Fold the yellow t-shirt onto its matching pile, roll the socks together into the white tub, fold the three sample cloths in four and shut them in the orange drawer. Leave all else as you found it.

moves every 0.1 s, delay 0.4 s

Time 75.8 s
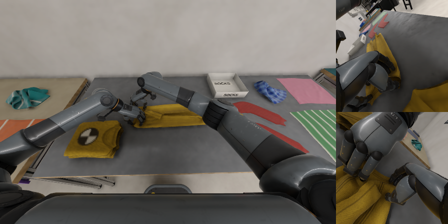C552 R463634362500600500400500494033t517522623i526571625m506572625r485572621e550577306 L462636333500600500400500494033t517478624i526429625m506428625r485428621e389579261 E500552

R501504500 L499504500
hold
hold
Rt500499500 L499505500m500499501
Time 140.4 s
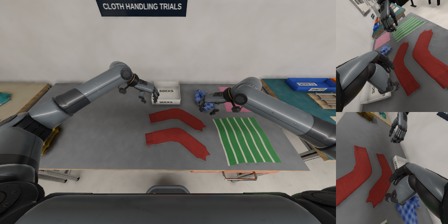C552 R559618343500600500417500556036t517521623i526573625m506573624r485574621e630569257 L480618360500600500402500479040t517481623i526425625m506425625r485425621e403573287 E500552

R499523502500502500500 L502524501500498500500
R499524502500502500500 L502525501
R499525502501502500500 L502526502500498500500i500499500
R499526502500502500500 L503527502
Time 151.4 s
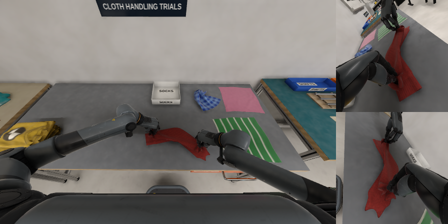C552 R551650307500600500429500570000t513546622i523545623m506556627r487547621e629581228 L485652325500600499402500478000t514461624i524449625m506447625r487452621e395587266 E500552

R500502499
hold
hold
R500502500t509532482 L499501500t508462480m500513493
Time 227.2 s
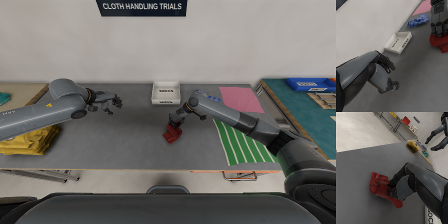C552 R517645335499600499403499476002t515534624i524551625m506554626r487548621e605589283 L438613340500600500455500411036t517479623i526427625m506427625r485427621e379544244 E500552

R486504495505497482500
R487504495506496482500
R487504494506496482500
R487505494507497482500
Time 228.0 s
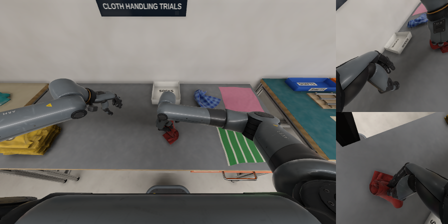C552 R508647332550585517420553472002t514534624i524550625m506553625r487548621e585584298 L438613340500600500455500410036t517479623i526427625m506427625r485427621e379544244 E500552

R490507495507497484500
R494504497505497490500
hold
hold
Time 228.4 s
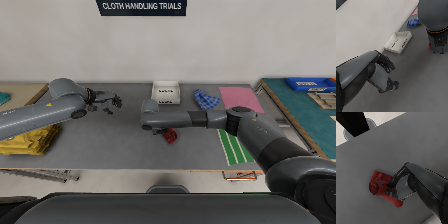C552 R504649330570566527439575475001t514534624i524550625m506553625r487548621e570583303 L438613340500600500455500410036t517479623i526427625m506427625r485427621e379544244 E500552

hold
hold
R499500499
R496502498
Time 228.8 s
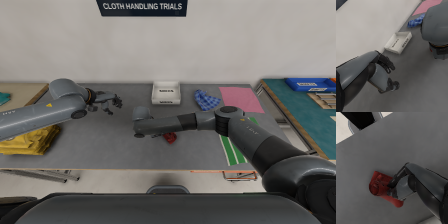C552 R502650329576555533449583478001t514534624i524550625m506553625r487548621e560583303 L438613340501600500455500411036t517479623i526427625m506427625r485427621e380544244 E500552

R494504497
R492505496
R490505496
R490505496
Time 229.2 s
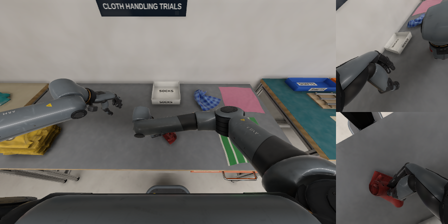C552 R501650329576556533449583478001t514534624i524550625m506553625r487548621e560583303 L438613340501600500455500411036t517479623i526427625m506427625r485427621e379544244 E500552

R493504497
R496502498
hold
hold
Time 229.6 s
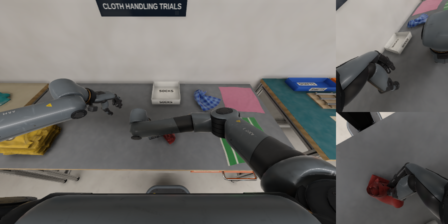C552 R497653328576556533449583478001t514534624i524550625m506553625r487548621e557584303 L438613340500600500455500410036t517479623i526427625m506427625r485427621e379544244 E500552

hold
hold
hold
R499501497
R497501495
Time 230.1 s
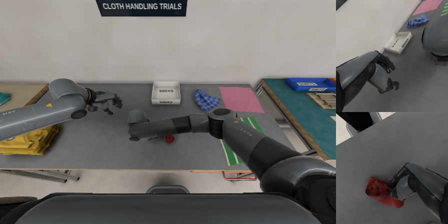C552 R496653327576556533449583478001t514534624i524550625m506553625r487548621e555585302 L438613340500600500455500411036t517479623i526427625m506427625r485427621e379544244 E500552

R495501493
R495502493
R496502493
R497501495
R498501497
hold
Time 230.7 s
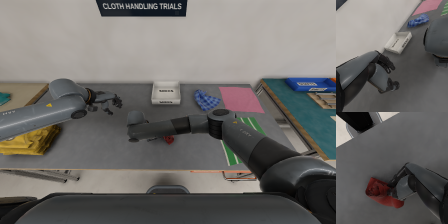C552 R495654325576556533449583478001t514534624i524550625m506553625r487548621e554585302 L438613340500600500455500411036t517479623i526427625m506427625r485427621e379544244 E500552

hold
hold
R502498501t508540481i498477488
R504497501t505526490i499490496m500498498r499510503
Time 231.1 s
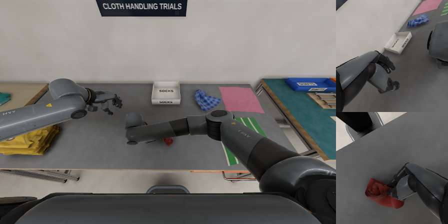C552 R493654323576556533449583478001t514534624i524550625m506553625r487548621e553586301 L438613340500600500455500411036t517479623i526427625m506427625r485427621e379544244 E500552

R504496501t503493501i502521503m500523502r497531504
R503496501t503466501i504543501m500541500r496540501
R501496501t502458499i504540499m500536499r497536497
R501496501i502525498m500520498
R500498500t500487497i501513497m500516498r499511498
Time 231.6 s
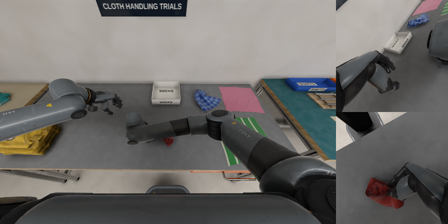C552 R494654323576556533449583478002t514534624i524550625m506554625r487550622e554586301 L438613340501600500455500411036t517479623i526427625m506427625r485427621e379544244 E500552

R499498499t500497500i501511498m500517498
R496498498499500500500i501511497m500516497r500504499
R494498497499500501500i501509498m500514498
R491498496498500503500t500501500i501508498m500511498r500500499
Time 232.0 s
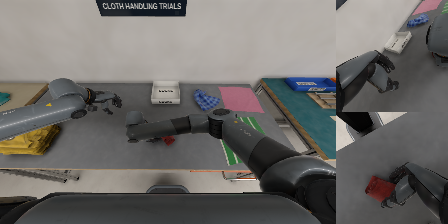C552 R495652324576556533449583478073t517499624i527589626m506586626r483593622e555585302 L438613340500600500455500411036t517479623i526427625m506427625r485427621e379544244 E500552

R489497495497500505500r500499500
R491496495497500506500
R495494497497500507500i500499501m500502500 L500500500
R499492500497500509500i500495502m500495502
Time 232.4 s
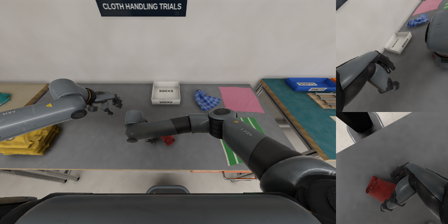C552 R494650323575557533448582477086t517495624i528598624m506599624r483598621e555585302 L438613340500600500455500410036t517479623i526427625m506427625r485427621e379544244 E500552

R502491501496500510500m500492502
R504490501494500512500i500496501
R504489501493501514500i500498500
R504489502493501515500e527500498
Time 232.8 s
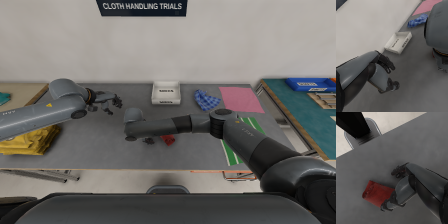C552 R490648321570565530441576474092t517496624i529603623m506606623r483597621e556585302 L438613340501600500455500411036t517479623i526427625m506427625r485427621e380544244 E500552

R505490502494500515500m500499500
R505493502494500515500
R505496502493500515500
R506498503493500515500
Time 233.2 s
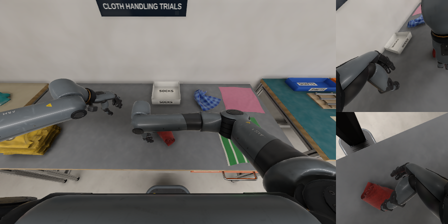C552 R491645322557579524428562468085t517496624i528597625m506599625r483597621e566586302 L438613340501600500455500411036t517479623i526427625m506427625r485427621e379544244 E500552

R508499504493500515500
R509499504493500516500
R510500504493501516500
R512500505493501516500
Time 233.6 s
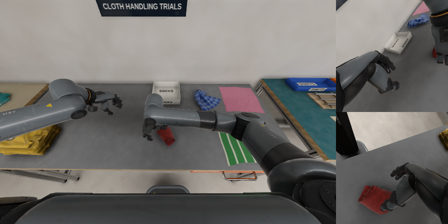C552 R492642322537591516416541463085t517496624i528597625m506598625r483597621e577587299 L438613340501600500455500411036t517479623i526427625m506427625r485427621e379544244 E500552

R513500505493500516500
R513501505493500517500
R513501505493500516500
R509501504495500510500
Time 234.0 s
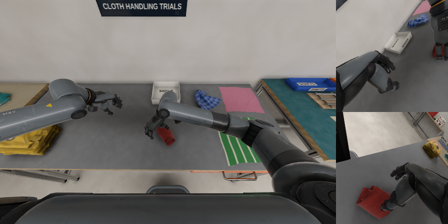C552 R495642324515599506409516461085t517496624i528597625m506598625r483597621e587591293 L438613340501600500455500411036t517479623i526427625m506427625r485427621e379544244 E500552

hold
L500500500
hold
hold
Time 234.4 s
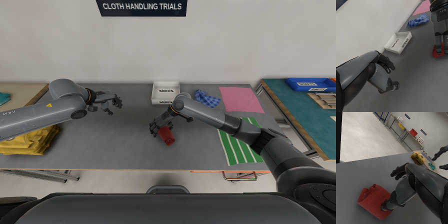C552 R499642325490599496409489460085t517496624i528597625m506598625r483597621e595594286 L438613340501600500455500411036t517479623i526427625m506427625r485427621e379544244 E500552

hold
R502499500500499499500t500494499i501506500m500506500r499506500
R504500501501499499500t500491498i501509499m500509500
R506500502501499498500m500508500r499506500
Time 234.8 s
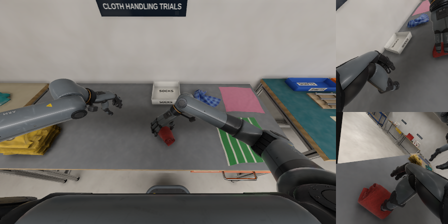C552 R500642326487599494409486460085t517496624i528597625m506598625r483597621e596595285 L438613340501600500455500410036t517479623i526427625m506427625r485427621e380544244 E500552

R507500501501498498500r500505500
R506500501
R505500501501499499500
hold
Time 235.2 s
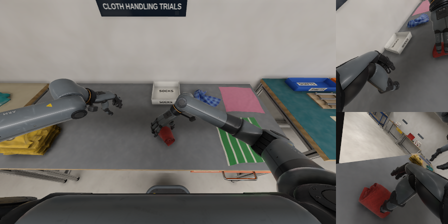C552 R501642326488599494410487459096t517491623i529603624m506603625r482602621e596594285 L438613340500600500455500411036t517479623i526427625m506427625r485427621e379544244 E500552

hold
hold
hold
R500505500e499505501 L500505500e500505500
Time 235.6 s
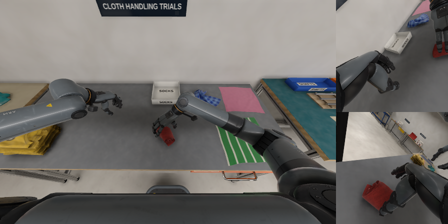C552 R503642327490599496410489458096t517487622i529606624m506607625r482607621e597593286 L438613340500600500455500411036t517479623i526427625m506427625r485427621e379544244 E500552

R500513500e500513501 L500513500e500513500
R500521500e500520500 L500521500e500521500
R500523500e499522500 L500523500e500523500
R500522500e499521500 L500522500e500522500
R500516500e500519501 L500517500e500517500
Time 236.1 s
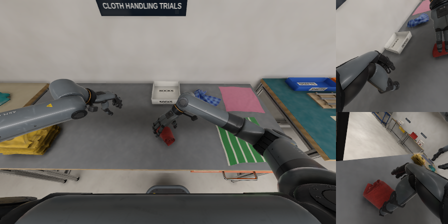C552 R504642327491599496410490457096t517487622i529606624m506607625r482607621e597592286 L438613340500600500455500411036t517479623i526427625m506427625r485427621e379544244 E500552

R500508500 L500508500
hold
hold
hold
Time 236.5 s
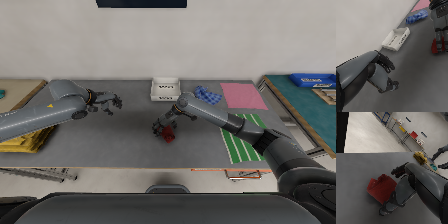C552 R504643327491599496410490457096t517487622i529606624m506607625r482607621e596592286 L438614340501600500455500410036t517479623i526427625m506427625r485427621e379544244 E500552

hold
hold
hold
hold
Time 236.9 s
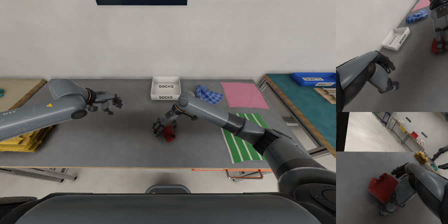C552 R504642327491599496410490457096t517487622i529606624m506607625r482607621e597593286 L438613340500600500455500411036t517479623i526427625m506427625r485427621e379544244 E500552

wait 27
R500502499500500499500t500510502i499493501m500497500r500496500
R500504499500500498500t500516502i499488501m500491500r501490500
R499506500501500498500t500517502i499486501m500488500r501488500
R499506500501499498500t500512500i499488500m500488500r501488500
R499506499501499498500t500511500i499488500m500488500r501488500
R500505499501500498500t500512500i499489500m500488500r501488500
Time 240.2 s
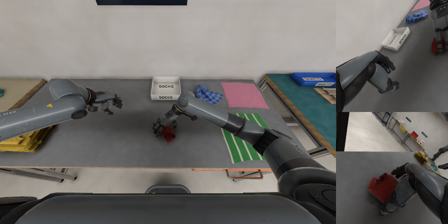C552 R504642327491600496410490457096t517489622i529604624m506606625r482606621e596593286 L438613340500600500455500411036t517479623i526427625m506427625r485427621e379544244 E500552

R500503500t500514500i499489500m500488500r501488500
Rt500512500i499488500m500488500r501488500
Rt500509500i499488500m500488500r501488500
Rt500508500i499494500m500488500r501489500
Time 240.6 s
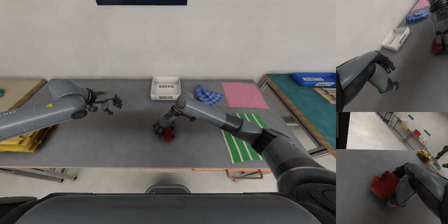C552 R503645327494600497410493456065t517508624i527586625m506591625r484590621e595593286 L438613340500600500455500411036t517479623i526427625m506427625r485427621e379544244 E500552

Rt500503500i500495500m500494500r500495500
Rt501505499m500495499r500496500
Ri500495499m500498499r501493500
Rt501509498i499493498m500497499
